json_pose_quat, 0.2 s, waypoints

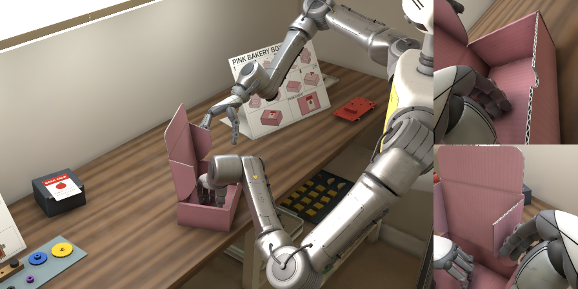R 600 -79 153, -18 58 -80, 95 32 1, 62, tips 12 11 134, 25 86 135, 7 91 136, -11 91 131. L 575 77 18, 1 0 -100, -58 81 -1, 60, tips 12 -13 133, 25 -90 135, 7 -88 135, -11 -91 131. Base. Camera 223 1409 1063, 22 -83 -52, -96 -26 2
{"right": {"position": [0.600, -0.079, 0.153], "rotation": [0.257, -0.553, -0.769, -0.190], "gripper": 0.062, "thumb": [0.012, 0.011, 0.134], "index": [0.025, 0.086, 0.135], "middle": [0.007, 0.091, 0.136], "ring": [-0.011, 0.091, 0.131]}, "left": {"position": [0.575, 0.077, 0.018], "rotation": [0.003, -0.305, 0.952, -0.002], "gripper": 0.060, "thumb": [0.012, -0.013, 0.133], "index": [0.025, -0.090, 0.135], "middle": [0.007, -0.088, 0.135], "ring": [-0.011, -0.091, 0.131]}, "base": [0.000, 0.000, 0.000]}

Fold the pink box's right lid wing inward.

{"right": {"position": [0.615, -0.057, 0.154], "rotation": [0.178, -0.578, -0.774, -0.188], "gripper": 0.064, "index": [0.026, 0.091, 0.135]}, "left": {"position": [0.573, 0.079, 0.006], "rotation": [-0.002, -0.304, 0.953, 0.001], "gripper": 0.061, "thumb": [0.013, -0.013, 0.134], "index": [0.025, -0.089, 0.135], "middle": [0.006, -0.090, 0.135], "ring": [-0.011, -0.092, 0.131]}}
